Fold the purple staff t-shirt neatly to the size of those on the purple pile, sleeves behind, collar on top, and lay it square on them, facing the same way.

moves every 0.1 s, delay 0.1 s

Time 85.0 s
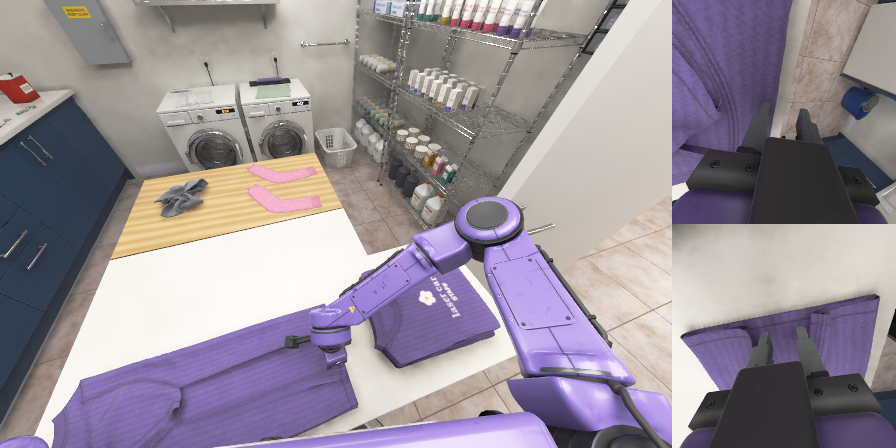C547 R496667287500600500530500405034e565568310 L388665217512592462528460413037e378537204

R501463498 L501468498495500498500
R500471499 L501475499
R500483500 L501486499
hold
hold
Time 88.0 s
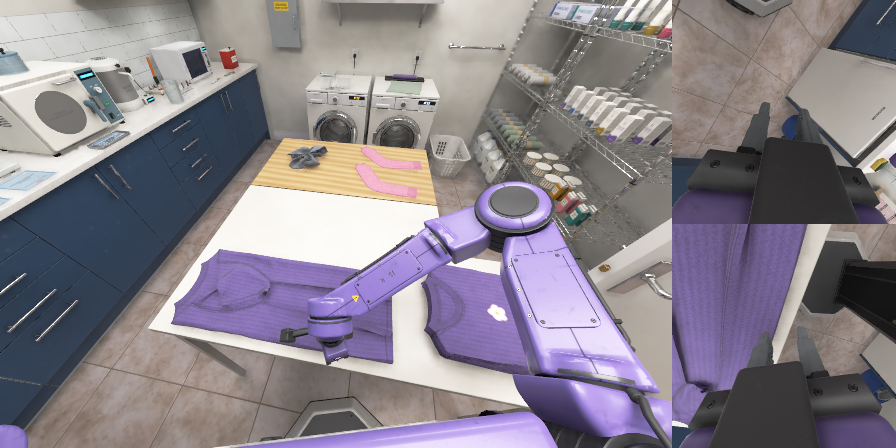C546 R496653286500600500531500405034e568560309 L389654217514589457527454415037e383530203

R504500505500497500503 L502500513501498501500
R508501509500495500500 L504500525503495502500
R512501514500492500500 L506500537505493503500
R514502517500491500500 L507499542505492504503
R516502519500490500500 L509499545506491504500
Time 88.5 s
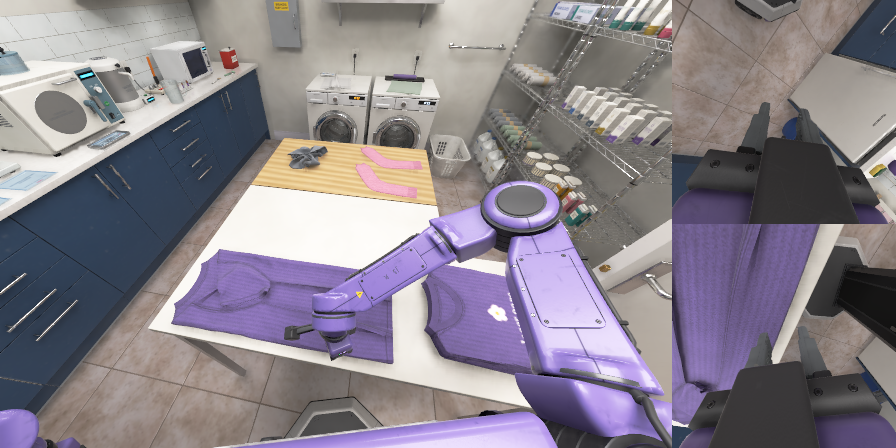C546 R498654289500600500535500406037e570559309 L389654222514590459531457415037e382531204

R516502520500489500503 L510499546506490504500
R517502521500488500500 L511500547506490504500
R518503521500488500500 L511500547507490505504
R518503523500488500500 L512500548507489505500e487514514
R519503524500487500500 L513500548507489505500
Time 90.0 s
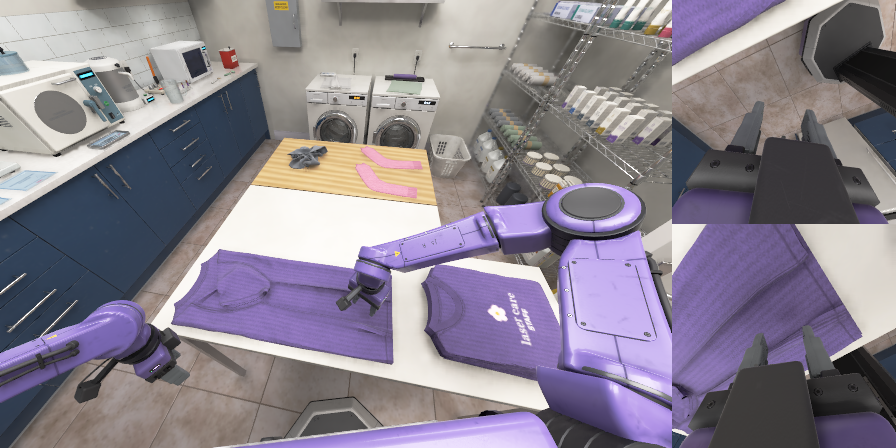C546 R521657316500600500578500438048e589555302 L406653278505600492573490433052e366557218

R521503525500486500500 L518500539507487505500
R520503525500486500500 L520500537505488504500
R520503525500486500500 L526500534503489502500
R519503524500486500504 L532500530502489501500
R519503523500487500500 L540501526501490501500
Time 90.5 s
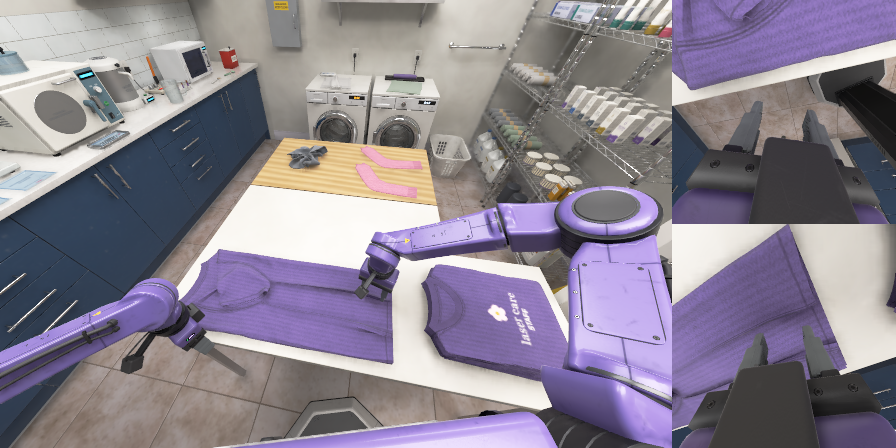C547 R529658326500600500589500454048e593556300 L414653293501600499584499445055e364574228

R519503523501488500505 L546502522501490500500
R518502522501488500500 L553502518500490500500
R518502521500488500506 L558502515500490500500
R516502520500489500500 L563502512500490500500e527541549
R516502519500489500500 L566502509501490500500e532538549
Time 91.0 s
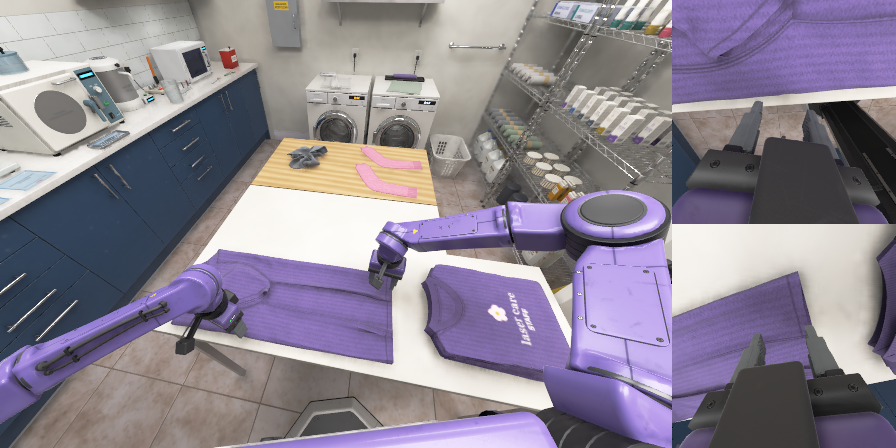C546 R536659335500600500595500469054e595556299 L433654301500600499591499458055e369592244

R515502518500490500500 L568502506501489500500e536534549
R513502516500491500500 L568502503501490500500e540529548
R509501511 L568502501500490500500e543525547
R505501506 L566502500500490500500e545521544
L564502499500490500500e546516541
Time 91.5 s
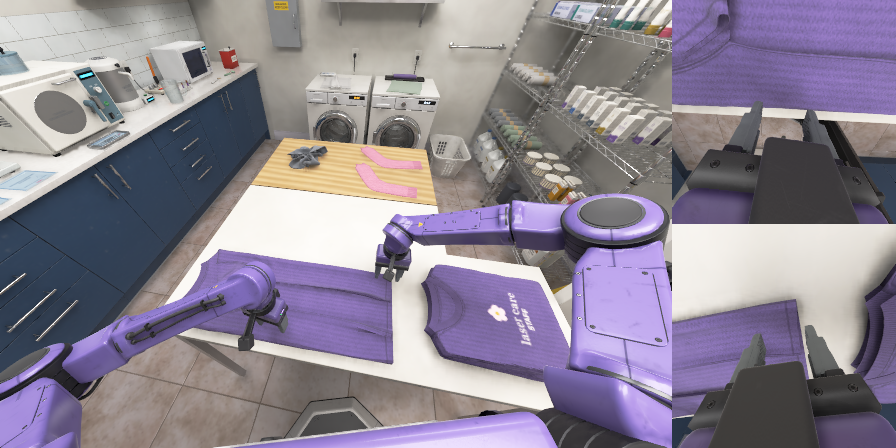C547 R541660341500600499598500481054e596558298 L459655302500600500596500471055e383606263

L561501498501490500500e545513536
L557502497e544510531
L554502496501495499500e543509527
L551502496e542508523
L550502495e543507520
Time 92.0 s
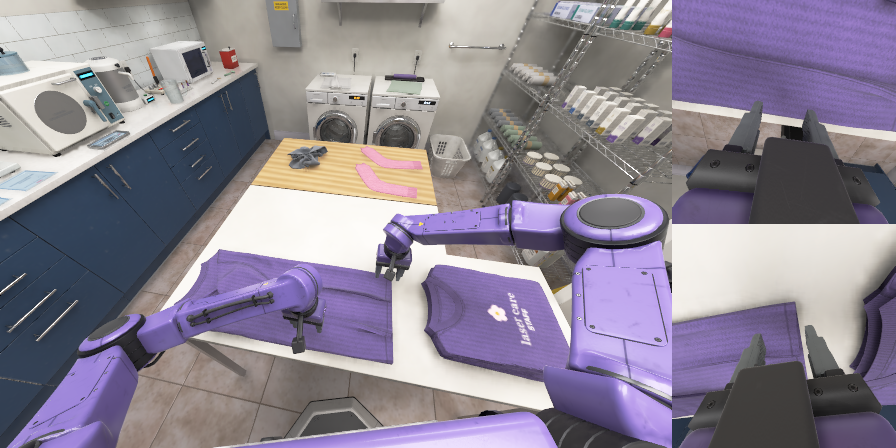C547 R541660341500600500598500481054e596558299 L483656301500600500598500481055e401611277

L549502494e543506517
L549503494e544505515
L548503493e543504513
L547503493e543503511
L546503492e542503508
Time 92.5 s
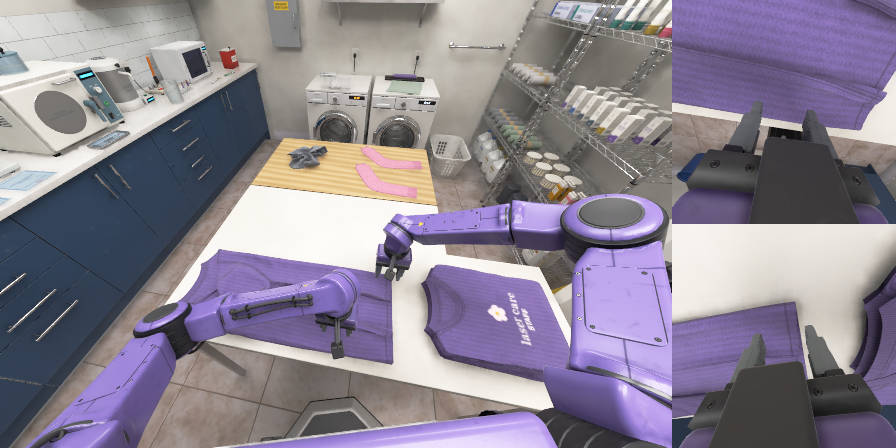C547 R541660341500600500598500481054e596558299 L502657299500600500598500482055e418613284

L544503492e542503506
L543503491e540502504
L541503490e539502502
L540503490e538501500
L538503489e536501498
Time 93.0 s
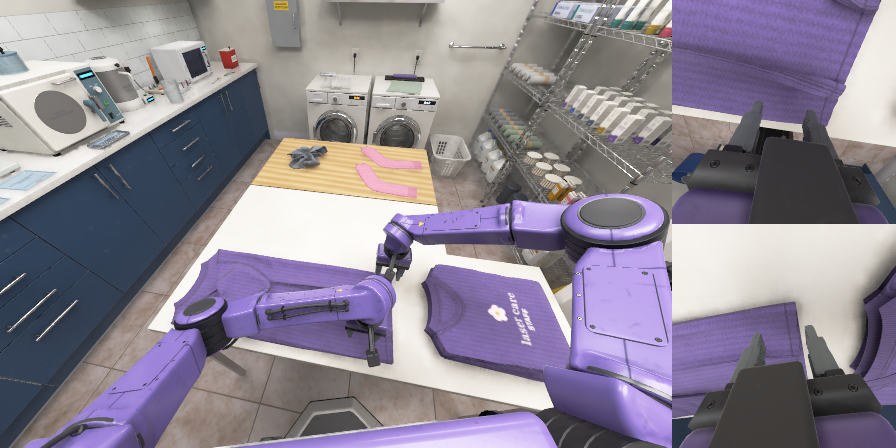C547 R541660341500600500598500481054e596558298 L519659296500600500598500482055e434614287

L536502490e535500497
L533502490e532500496
L524501492
hold
hold
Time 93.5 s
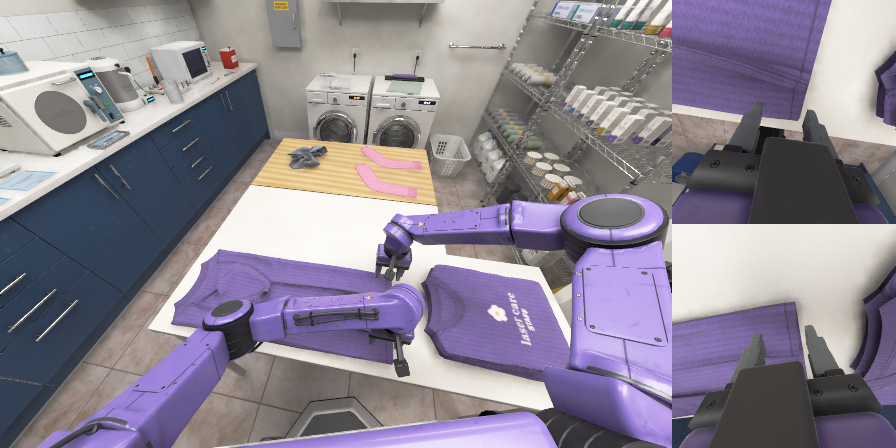C547 R541660341500600500598500481054e596558299 L531660292500600500598500482055e447614286

hold
hold
hold
R500503500 L500504500500500501500
R500508501501500501500 L501509500
R500513501 L501514500500500502500
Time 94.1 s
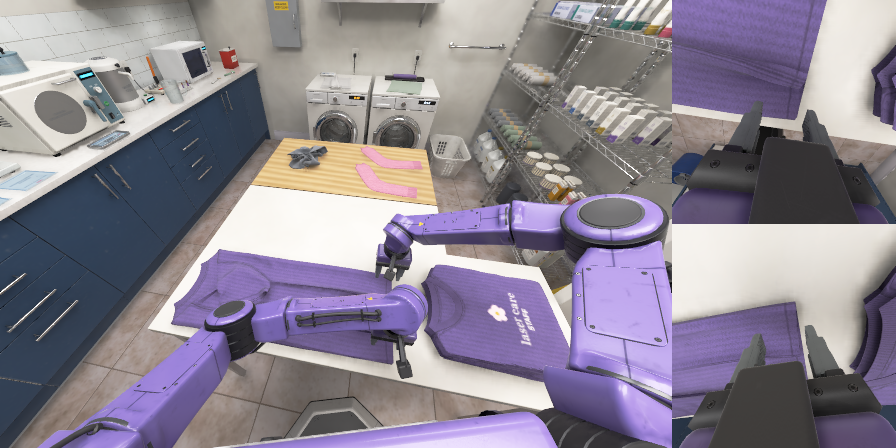C547 R541660341500600500598500481054e596558299 L532660292500600500598500482055e449614286

R500517501501500502500 L502517501500500502500
R500519501500500503500 L502519501500500503500e508506494
R500520502500500503500 L503520501501500503500e509507493
R501520502501500503500 L503520500501500503500e509507492
R501520502501500503500 L503519500501500503500e508506493
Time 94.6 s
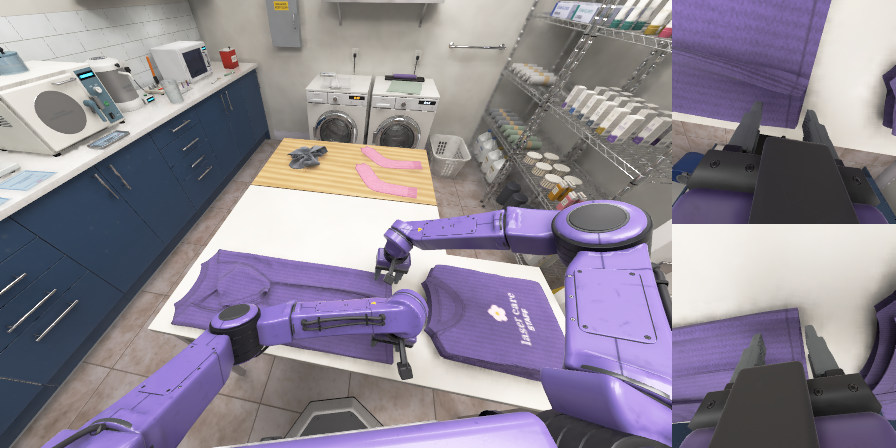C547 R541666342497600500598503481054e596562299 L533666292497600500598503482055e451615284

R501518501501500503500 L502518500
R500515502 L501515499500500502500
L501510500
hold
R500502500
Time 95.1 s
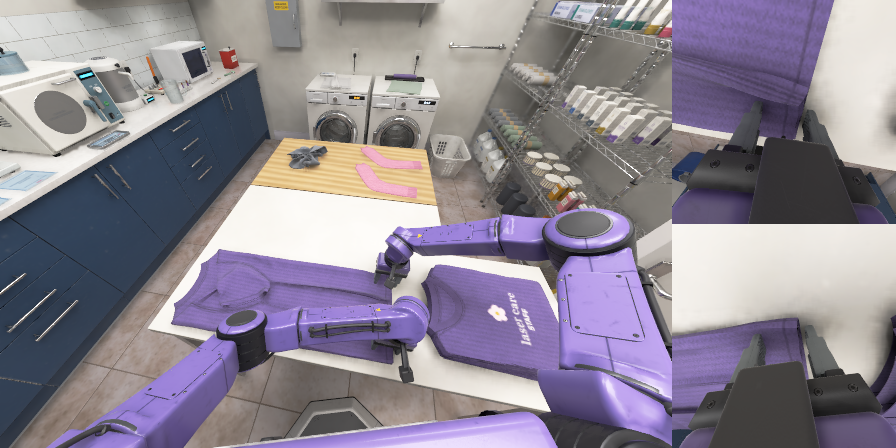C547 R542673343494600501598506482054e596566300 L534673292493600501598507482055e454617282

hold
R501502500
hold
R500502500500500500494 L500502500500500500493
R499502500 L498503500
R498503500500500500492 L497503501500500500493
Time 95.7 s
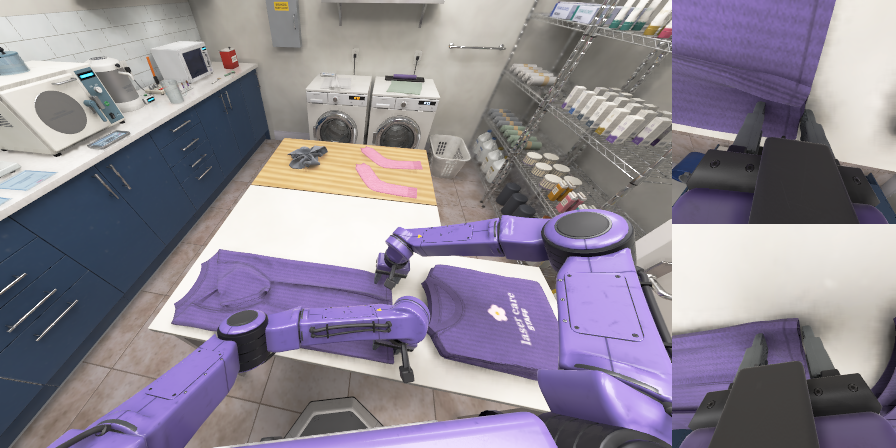C546 R541673343493600502598507482048e596566300 L534673292493600501598507482048e454617282

R496503501 L495503501
R496503501499500500494 L495503502500500500492
R495503501 L494503502
R495503501499500499494 L494503502500500500494
R495503501 L494503502
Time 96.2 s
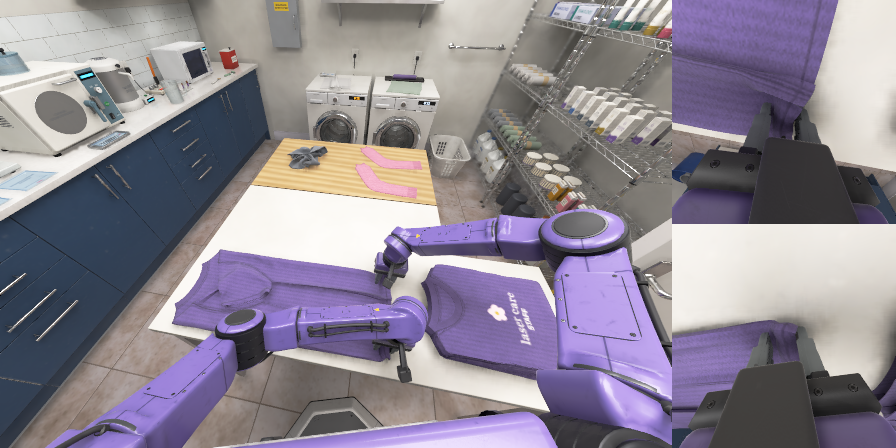C546 R540673343493600502598508482034e596567301 L533673293493600502598507481034e453617283

R495503501500500499493 L494504502499500500493
R494503501 L493503502
R495503501500500500493 L494504502499499499493
R494503501 L493504502e493505498
R495503501499500500492 L494504502500500500492
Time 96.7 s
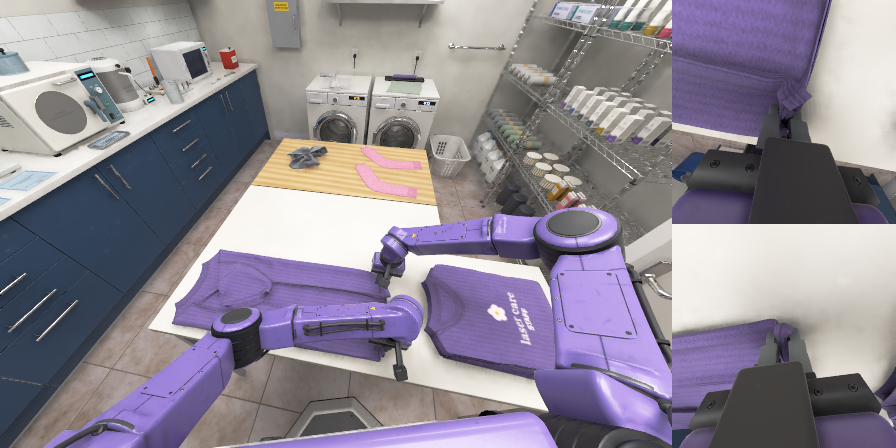C546 R538673344493600502598507482016e594567302 L531673293493600501598507482016e451617284

R496503501499500500492 L495504501500500500492
R498504501499500500495 L496504501
R499504500500500500495
hold
hold
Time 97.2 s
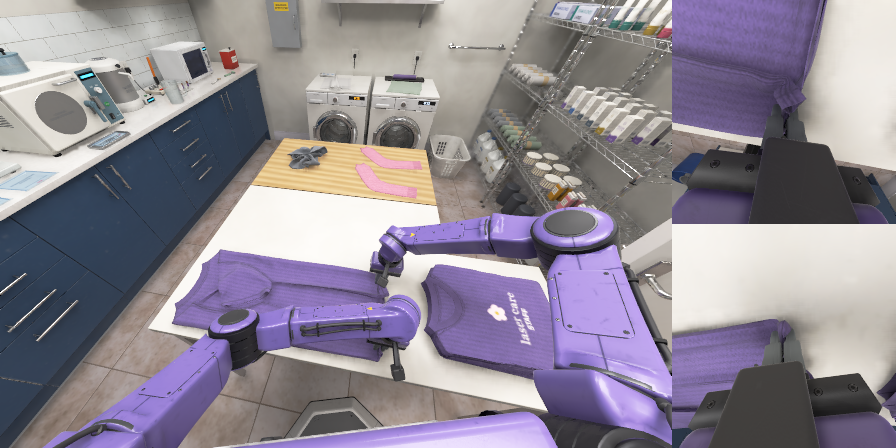C546 R537673344493600501598507481007e593567302 L530673293494600502598506482009e449618283

hold
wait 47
R498497501 L496497501
R496490501499499499500 L494491502
R493483502 L492484502
R491478502 L491478502500500499500e490493507
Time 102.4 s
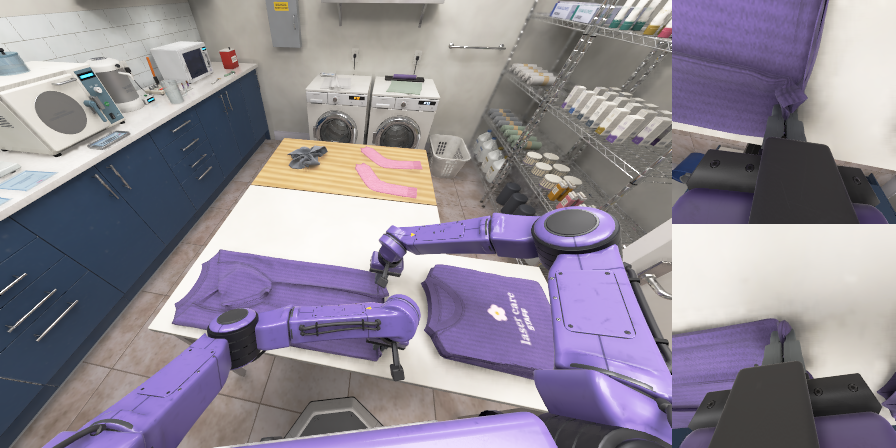C546 R536672344493600501598507481007e593566302 L529672293494600502598507482007e449617284

R490476501500500498500 L490476501e488493507
R488476501 L488476502500500499500e486493507
R486476502 L487476502e486491508
R484477503501500499500 L484477503500500499500e484490508
R482477503 L482477503501500500500e482489508
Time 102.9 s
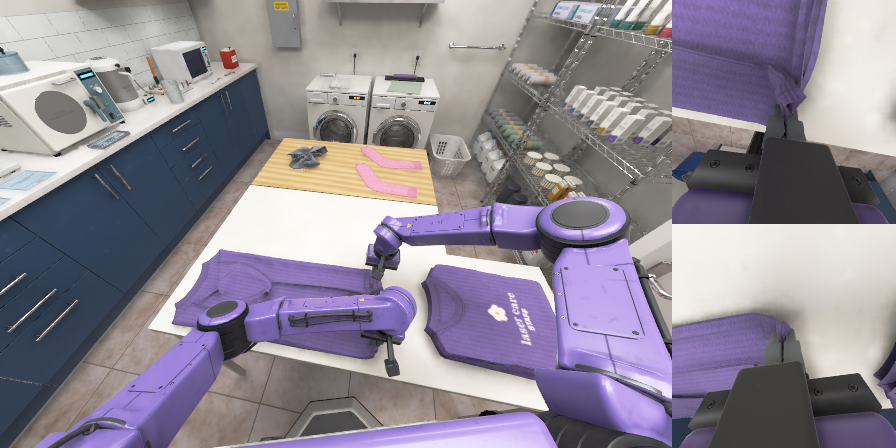C546 R532663344495600501598505482006e591561302 L525663294495600502598505482007e444614287

R480477503502500500500 L480477503e480488508
R478477503 L478477504502500500500e479487509
R476477504502500500500 L475477504e476487508
R473477505 L473478505502500500500e474487507
R472478506502500499500 L472478505e473486506
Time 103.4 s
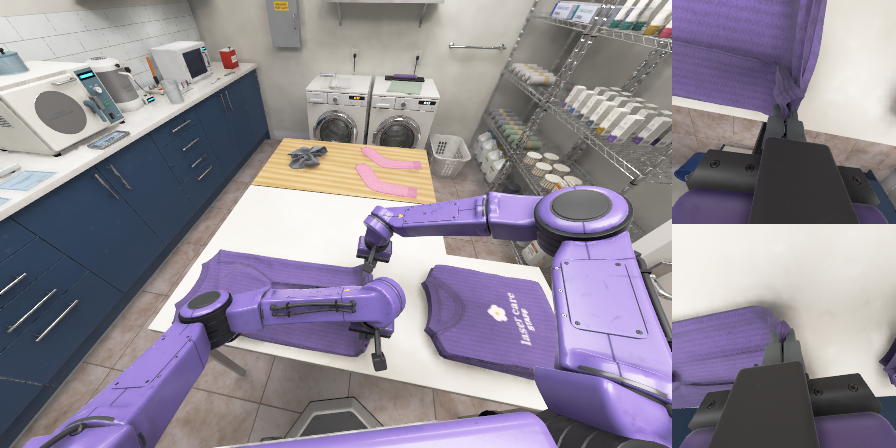C546 R526655345495600503598505482006e587557303 L518655295496600503598505482007e436610290

R470479505 L471479505502500500500e472486505
R470479505502500500500 L471479505e472486504
R470479505503500500500 L470479505502500500500e471486502
R470479505503500500500 L469480505502500501500e472485501
R469480506503500501500 L469480505503500501500e471484500
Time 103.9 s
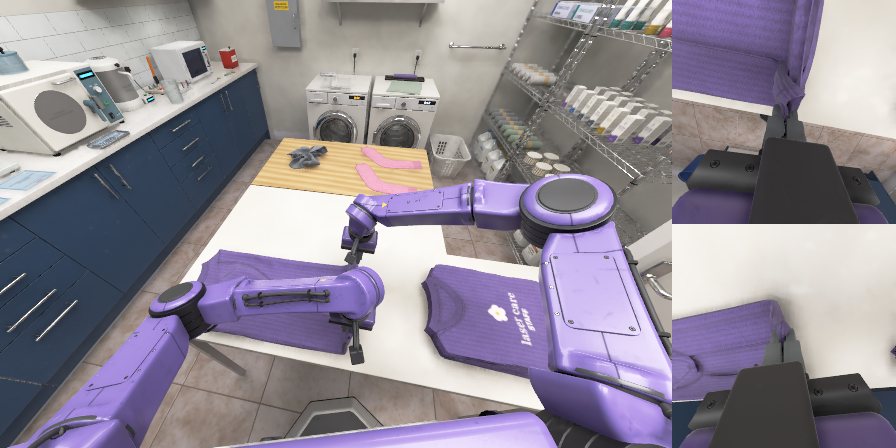C547 R514645348496600505598505482006e580553305 L506645297496600506598505482007e425604291

R468481506503500501500 L468481505503500501500e471484499
R467481506504500501500 L468481506503500501500e471484498
R467481505504500501500 L467482506503500501500e472484496
R467482506504500501500 L467482506503500501500e472485494
R467483506503500501500 L467483505503500501500e470489491
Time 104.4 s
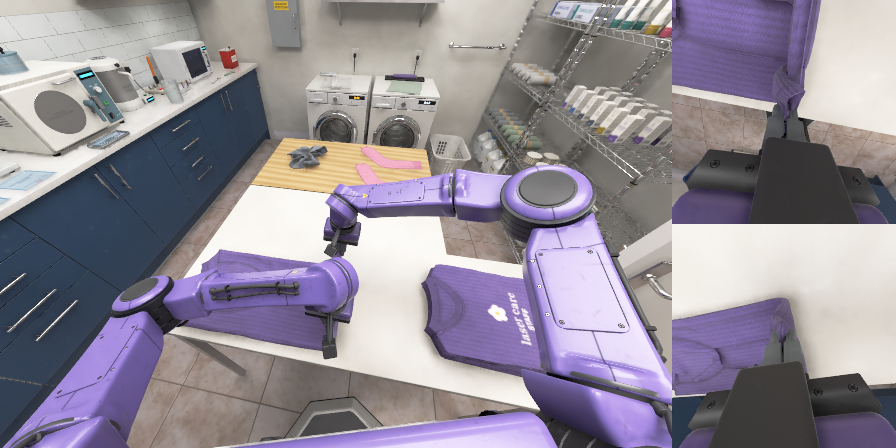C547 R501638350495599510598507482006e571551306 L493638300496599510598506482007e413599291

R467485506503500501500 L467485505503500501500
R466486505503500501500 L467487506503500501500
R466488506504500501500 L466489506503500502500
R467490506504500501500 L467490506503500502500e472493485
R467491506504500501500 L467491506503500502500e472496483
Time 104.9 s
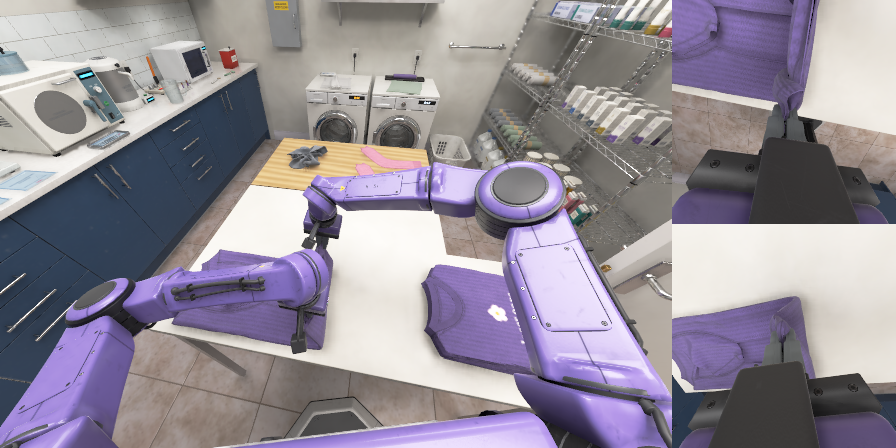C547 R488632353494599514598508482006e561550306 L481632302495599515598508482007e401594287

R468491505503500501500 L468491506503500501500e475496482
R468492505503500501500 L468493505503500501500e473496480
R469493505503500501500 L468493505503500501500e474496479
R469494505503500502500 L469494505503500502500e477497480
R470494505503500502500 L470494505e479497480
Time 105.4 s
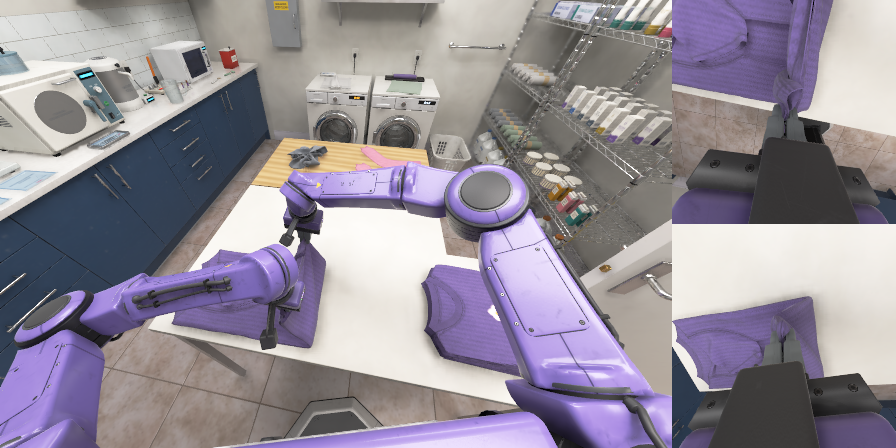C547 R476628355493598518598510483006e550551306 L468629304494598519598510483007e391593280

R471495505503500502500 L471495505502500502500e481498480
R472495505503500501500 L472495505502500501500
R472496505503500501500 L473496505503500501500
R473497505503500501500 L473497504503500501500
R475498504503500501500 L475498504
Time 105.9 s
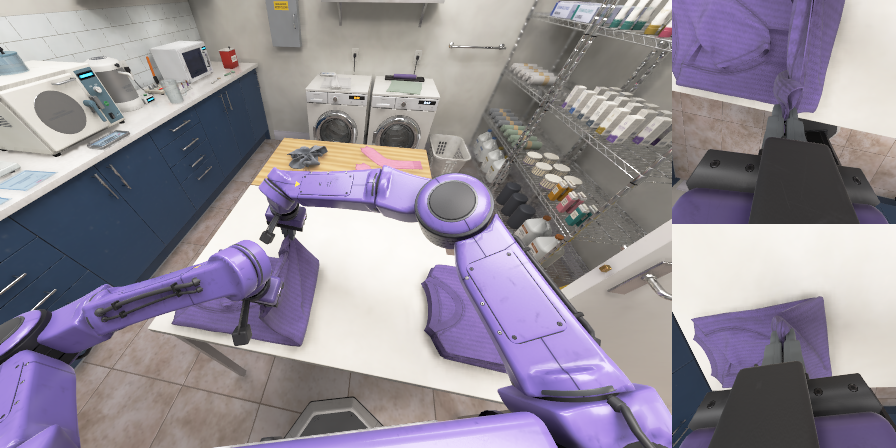C547 R464627357492597521598512483006e540553305 L456626307492597522598512483007e382592271

R477498504503500501500 L477498504502500502500
R484498503 L484499503
hold
hold
hold
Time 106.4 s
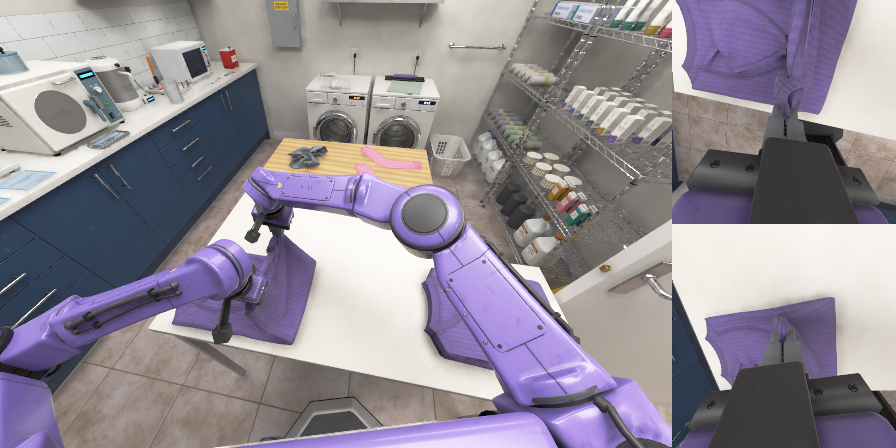C546 R456626359491597524598513483006e532556303 L449626308491597524598514483007e378591265

hold
hold
R501500500
R502500500 L501500500 B500500501
B501500502
R502500500 L502500499 B501500504
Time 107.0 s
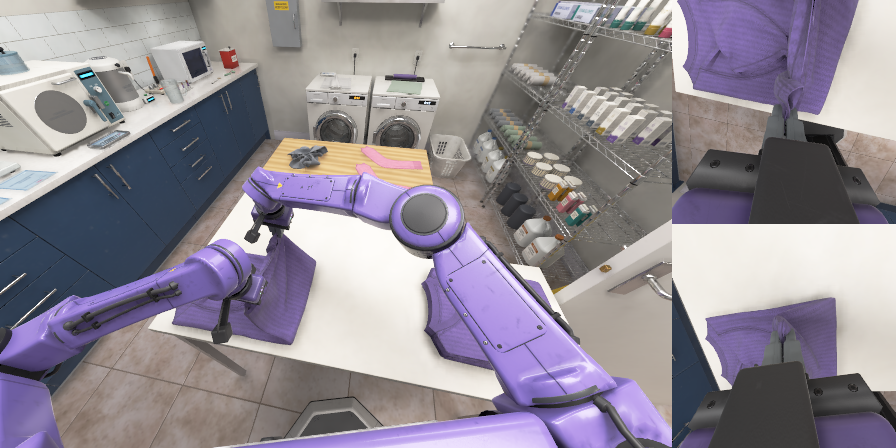C547 R456626359491597524598514483006e532556303 L448626308490596524598514483007e377591265

R502500499 L502500499e502504501 B501500506
R503500499500501500500 L502500499 B501500507
R505499499 L503500499500501499500 B502500508
R507500500500502500500 L505500499 B502500509
R509500500 L506500500500502500500 B502500510
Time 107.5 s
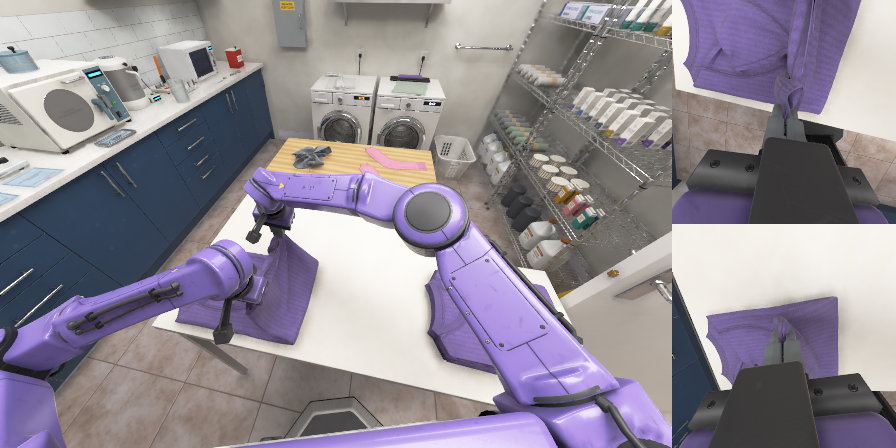C546 R458626358491596525598514483006e534556303 L449626308491597525598514483007e378592266

R510500500500502500500 L507500500500502500500 B503500511
R512499499500502500500 L508500500500503500500 B503500512
R514500500500503500500 L509500501500503500500 B503500514
R515500500500503500500 L509500501500503500500 B503500515
R516500499500503500500 L510499500500503500500 B504500515
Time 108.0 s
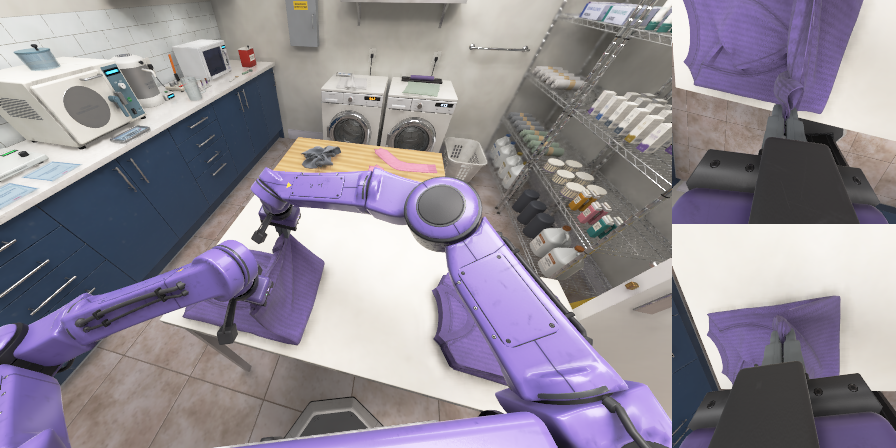C547 R461626358492597525597514480006e537554304 L452626308492597525597513480007e379592267

R518500499500503500500 L512499501500503500500 B504500516
R520500499500504500500 L513500501500504500500 B504500517
R521500500500504500500 L514500501500504500500 B504500518
R522499499500504500500 L515500500500504500500e510504511 B505500519
R523500498500504500500 L516499500501504500500e511505511 B505500520
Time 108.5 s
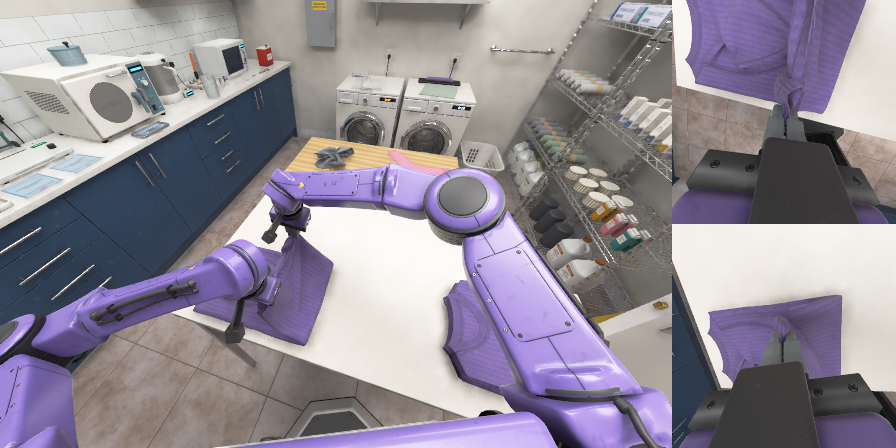C547 R468626358493596525596514475006e544551305 L456626308493597525596514475007e382593271

R524500498500505500500 L516500500500505500500e512505511 B505500521
R525500498500505500500 L517500500500505500500e512503512 B505500521
R526499497500505500500 L518500500500505500500e512504512 B505500521
R528500497500505500500 L518500500500505500500 B506500522
R529500497500506500500 L519499500500506500500 B506500523
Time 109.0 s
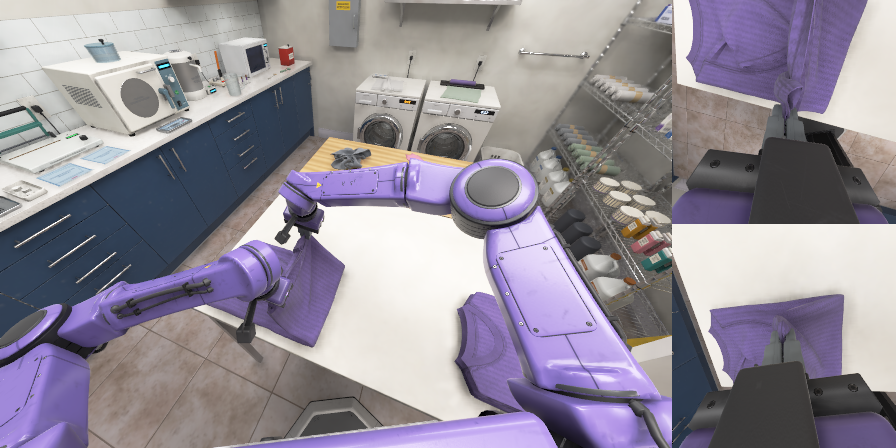C547 R479626357494596526594514469006e553548305 L463626308494597525594514469007e387594276

R529500497500506500500 L519500499500506500500 B506500524
R529500496499506500500 L520500499500506500500 B506500525
R530500494499506500500 L520500498500506500500 B506500525
R532500494500506500500 L521499498500506500500e516505512 B506500526
R533500494500506499500 L522499498500507499500 B506500526
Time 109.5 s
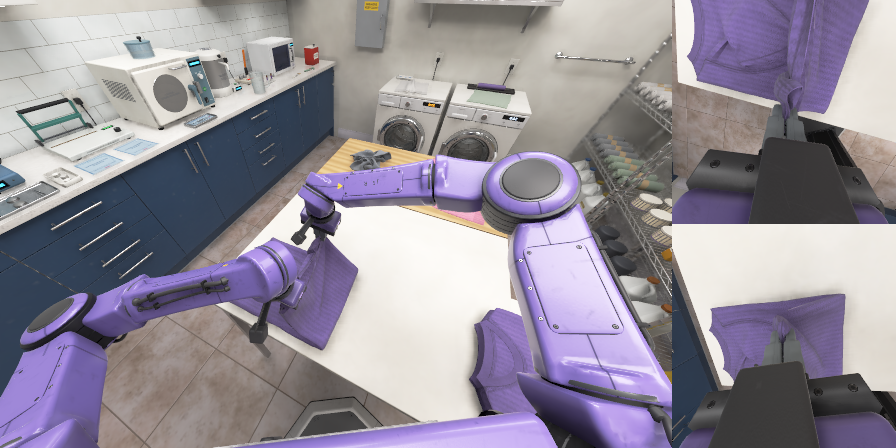C547 R489626356496596526591514462006e562545305 L470626308496597526592514462007e392595280

R533500493500507499500 L523500497500507499500 B506500526
R533499493500507500500 L523500498501507500500 B506500526
R534500491500507500500 L523500497501507500500 B507500526
R534500491500507500500 L523500496500507500500 B507500526
R534500490500507500500 L524500496500507500500e519503511 B507500527
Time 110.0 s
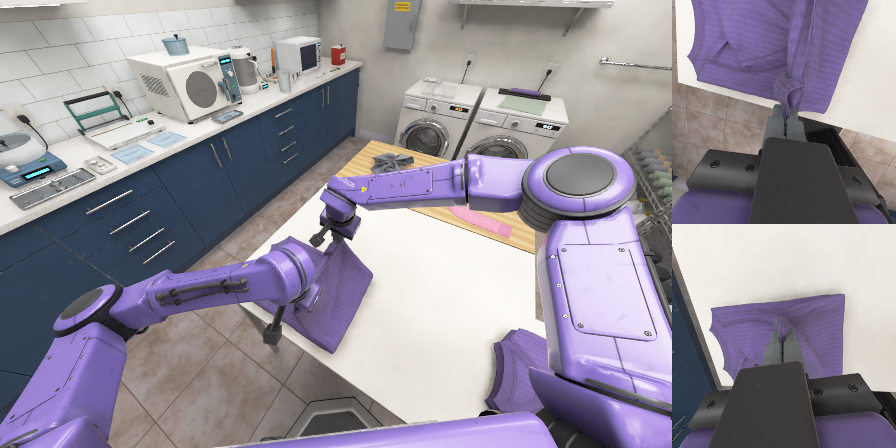C546 R503626353499596527587514453006e573542302 L480626307499596527587514453007e400596285

R534500490499507500500 L523500496500506500500e520504510 B506500527
R533499489500507500500 L523500495500507500500 B506500527
R533500488500507500500 L523499494500507500500 B507500527
R534500487500507499500 L523499493500507500500 B507500526
R534500487500507499500 L523500494500507500500 B507500526
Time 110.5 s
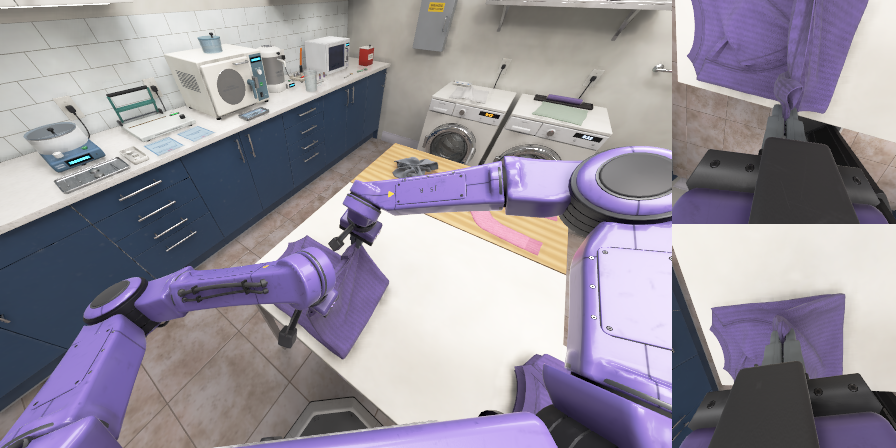C546 R516626348501596527582514445006e584540297 L489626305501596526583514445007e408597290

R533500487499507499500 L523500494500507499500e520505506 B506500526
R532500485499507500500 L522500493500507499500e520506505 B506500526
R532500485500506500500 L522499493500507499500e520505505 B506500526
R532500485500506500500 L521500492500507500500e520504505 B506500525
R531500485500506500500 L522500492500507500500 B506500525
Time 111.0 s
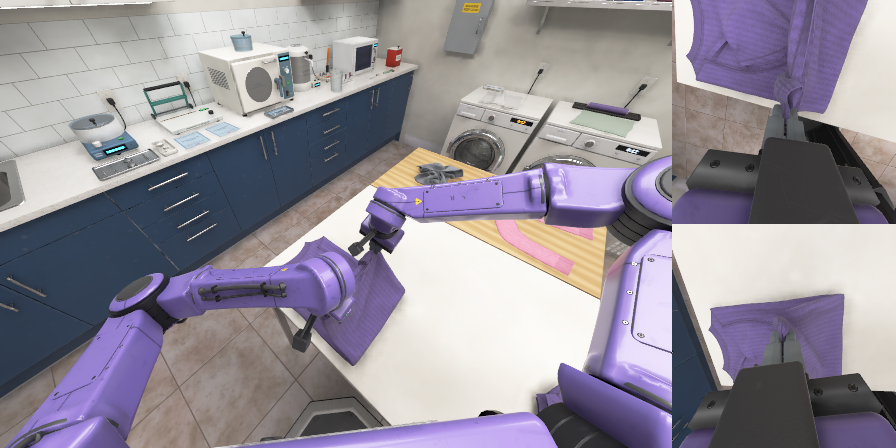C546 R528626343503596526577514438006e594539292 L497626303504597526578513439007e414598292

R531500485500507500500 L522500492500507500500 B506500524
R529500484500507500500 L521500492500506500500 B506500524
R528500484500507499500 L520500491500506500500 B506500523
R527500483500506499500 L519500491500506500500 B506500523
R527500483500506499500 L519499491500506500500e518504502 B506500522
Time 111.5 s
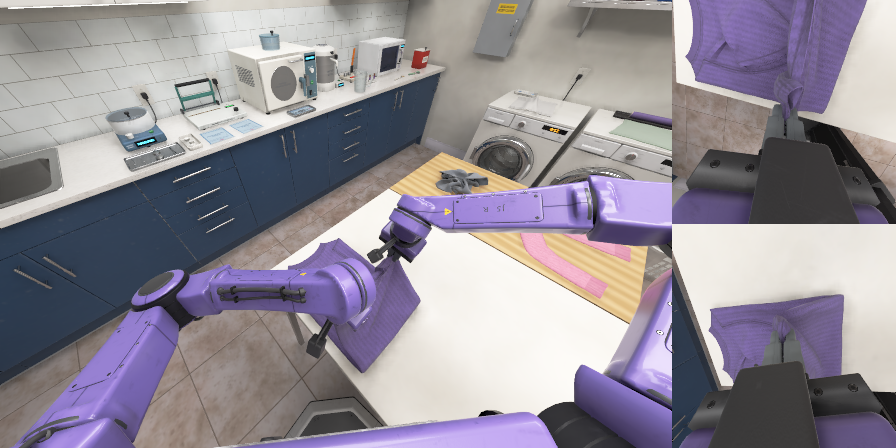C546 R541626337506596526571514431006e604539284 L506626299506597525571514431007e423598294

R526500484500506500500 L518499492500506500500 B505500522
R525500484499506500500 L518499491500506500500 B505500521
R524499484500506500500 L517500491500506500500 B505500520
R524500483500506500500 L517500491500506499500 B505500518
R523500484500506500500 L516500491500506499500 B504500518
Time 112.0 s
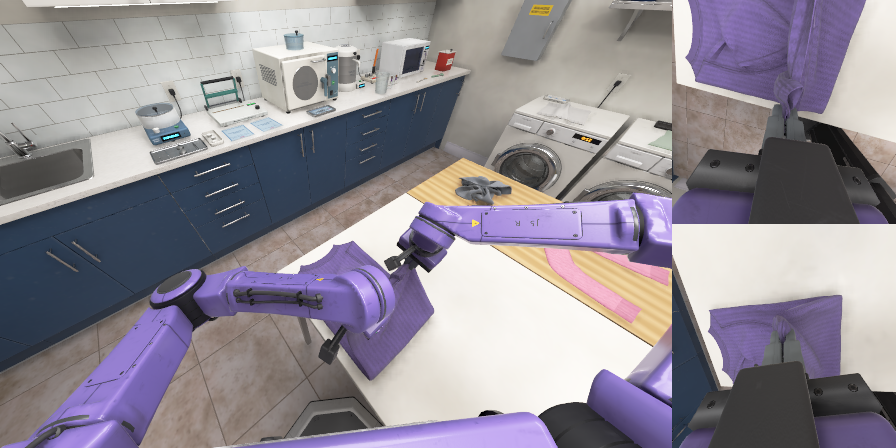C546 R551626330508596525565514426006e612541276 L513626296508597525565514426007e429599295

R521500484500505500500 L515500491500506500500 B504500517
R519500485500505499500 L514500491501505500500 B504500516
R518500485500505499500 L513500492500505500500e514503500 B504500515
R517500486500505499500e513507481 L512500493500504500500e513504499 B504500515
R516500487499504500500e512508481 L512500493500504500500 B503500513
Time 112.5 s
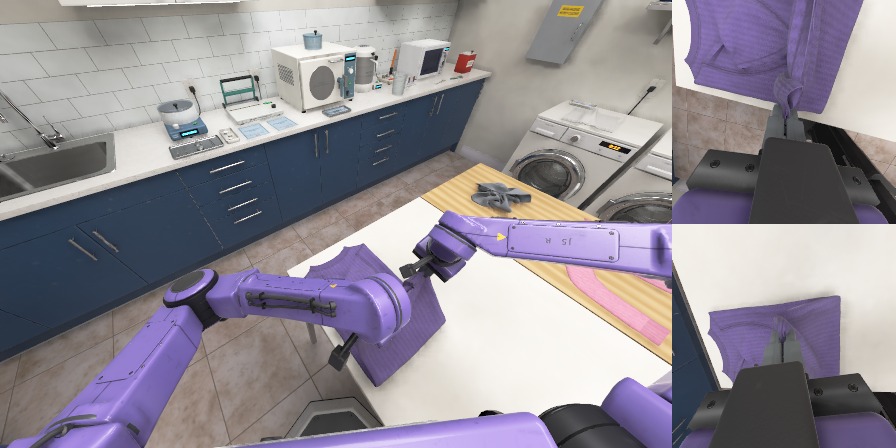C546 R559626324510596525560514421006e619544268 L519626293510597524560514421007e435599295

R515500488500504500500 L511499493500504500500 B503500512
R514500488500504500500 L510499493500504500500 B503500511
R513500488 L509499494500503500500 B503500510
R512500490500503499500 L508500495500503500500 B502500509
R511500491 L508500495500503499500 B502500508
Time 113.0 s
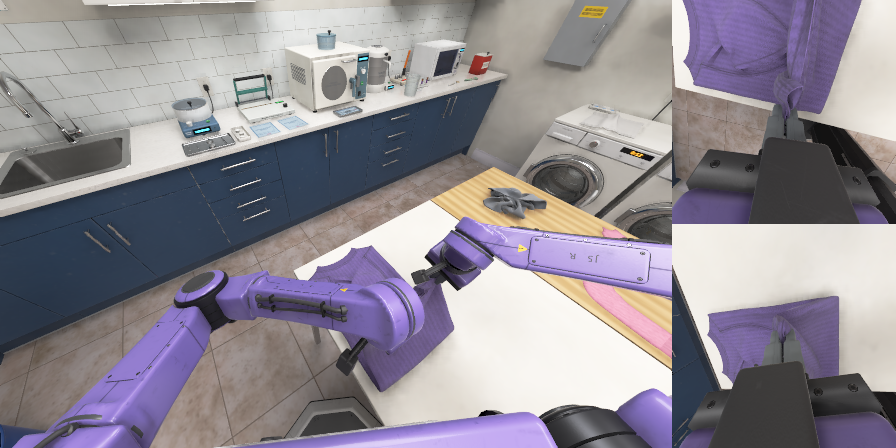C546 R564626320511596524556514418006e624548261 L522626290511597524556514418007e439600295

R510499492500503500500 L507500495 B502500507
R508499492 L506500496500502500500 B501500505
R507500493500502500500 L505500497500502500500 B501500504
R506500494500502500500e505516493 L505500497 B501500503
R505500496e505516494 L504500497500502500500
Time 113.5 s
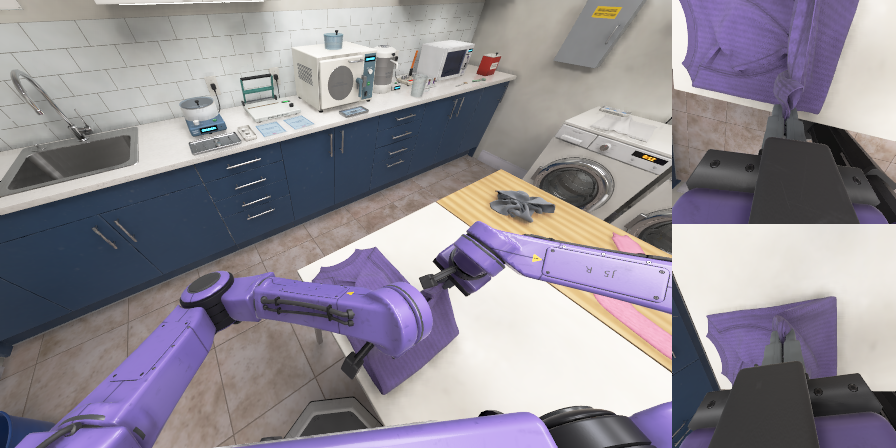C546 R568626316511596524553514417006e628554255 L525626288512597523553513416007e441600294

R504500497e504515495
R503500498500501499500e504510496 L502500499
R503500498
hold
R501500499
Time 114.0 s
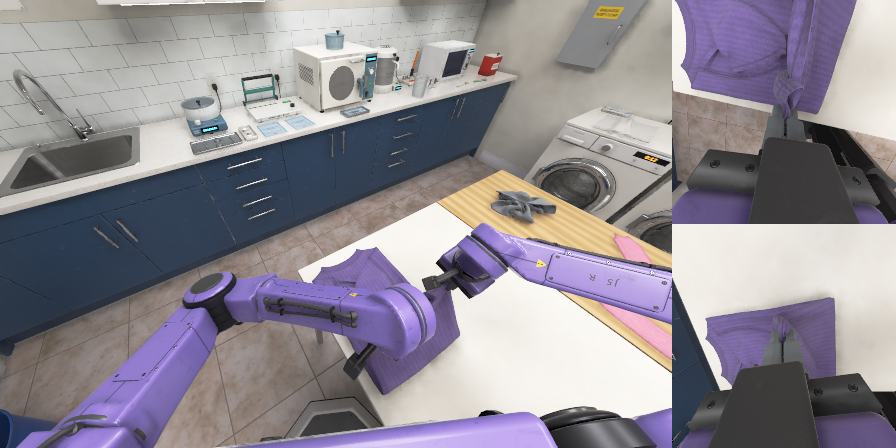C546 R570626315512596523552514416006e629559253 L526626288512597523552513416007e442601294

hold
hold
hold
R497500505499500499500 L496501505499500500500
R494501510497500499500 L493501510497500499500
R490503515495500499500 L490503515495500499500
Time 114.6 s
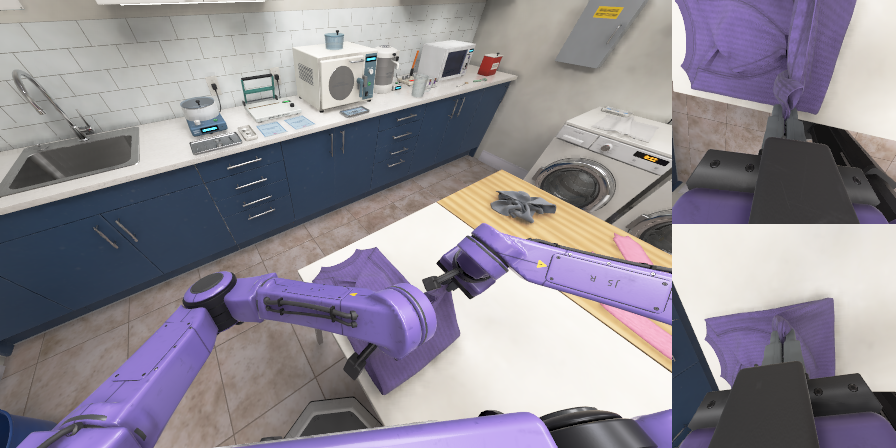C546 R570626315513596523552513415006e629559253 L526626288512597523552513416007e442601294

R487504518494501499500 L487503518494501498500
R485504520494501499500 L487505519494501498500e484515493
R485505520494501499500 L486505520494501498500e484516492
R485506521494500499500 L486507520493500498500e485516491
R485507522493500499500 L486507521493500498500e486514492
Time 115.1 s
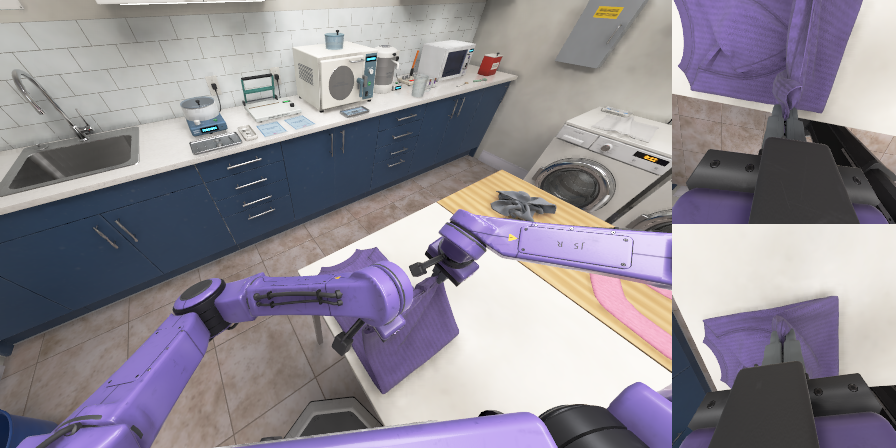C547 R566627322515598515551506414006e621546266 L522627295515598515551506414007e437605292

R485508522493500498500 L485508522493500498500e486513492
R485509523493500498500 L485509522493501498500e488513492
R485509522493500498500 L485510522493501498500e488512491
R485510522493501498500 L485511522493501498500e490512491
R485512522493501498500 L485513522493500498500
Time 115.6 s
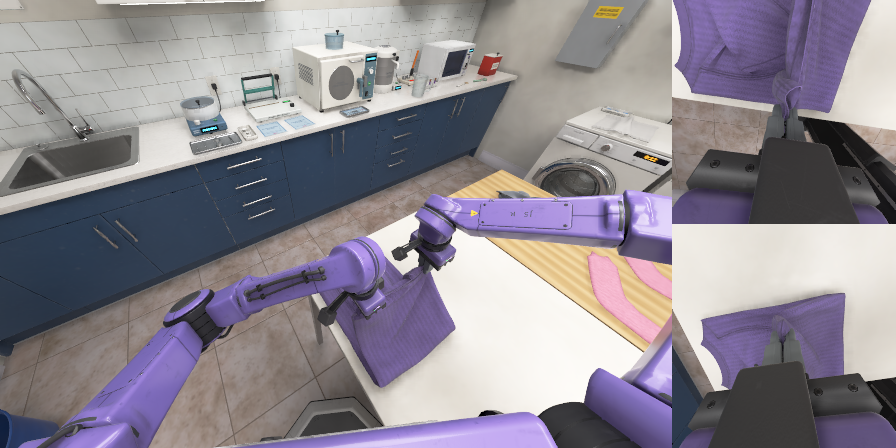C547 R560630330518598506551496414006e610542280 L516630303517598506551496414007e431610289

R484515522493501499500 L485515522493500498500
R485517522493500499500 L485517522493501498500
R485518522493500499500 L486518522493501498500e495512491
R486519521493500498500 L486519521493501498500e497512491
R486520521493501498500 L486520520493500498500e498511491
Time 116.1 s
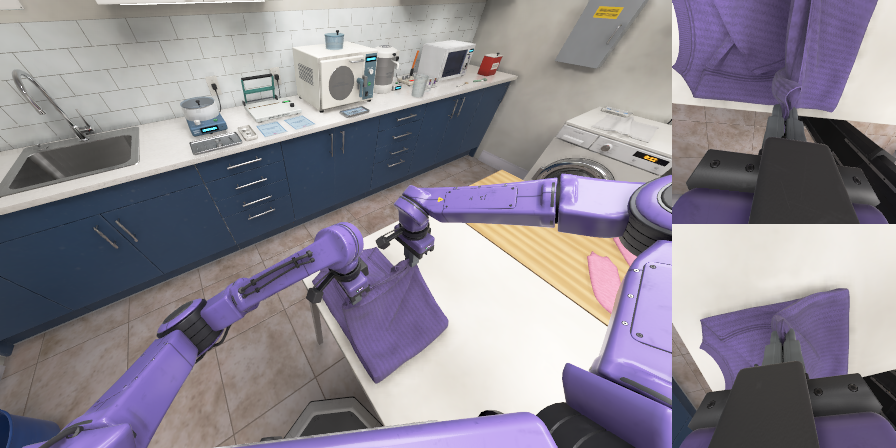C547 R554636339520598496550486414006e599544292 L511636312520598496550486414007e428614286

R486520520493501498500 L487520519493500498500e499510492
R487521519493501498500 L487521518493500498500e499508494
R487521517494500498500 L488521517494501497500e497504497
R489521516495500498500 L489521516494501497500e494499500
R489521515495500498500 L489520515495501497500
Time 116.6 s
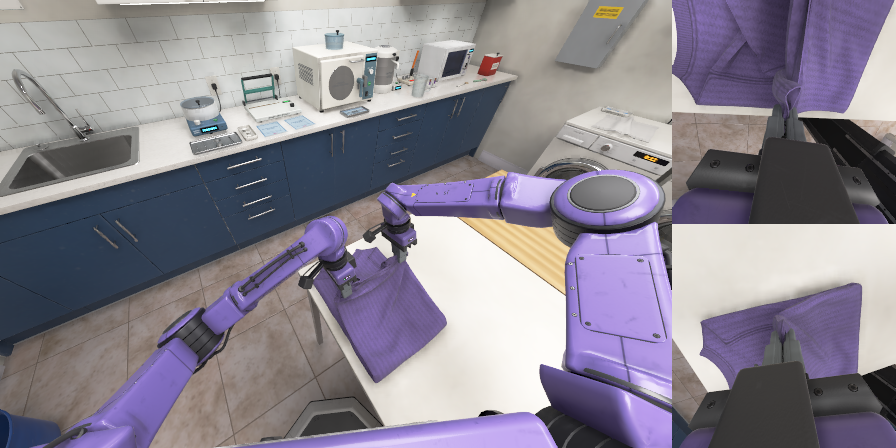C547 R549644347523596485548476416006e586550301 L506644319522596486549476416007e427618283

R490521514495500498500 L490520515495500498500
R491521513495500498500 L491521514495500498500
R492521512496500498500 L492521513495500498500
R492520512496500498500 L492520511496500498500
R493520510496501498500 L493519510496500498500
